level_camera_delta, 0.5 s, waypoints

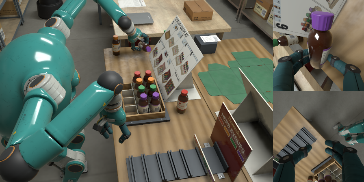R -66 664 506, 0 100 0, -85 0 52, 35, tips 0 -27 146, 12 25 147, -12 25 146. L 47 781 1279, 43 82 38, -66 58 -48, 40, tips 0 29 144, 12 -29 146, -12 -29 146. Base. Camera 856, 1 67 74, 100 -1 0

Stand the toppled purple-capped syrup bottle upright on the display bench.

R500500500500500500499t500500500i500500500m500499500 L492492461473458458485t500467486i500527491m500527491 B500500500
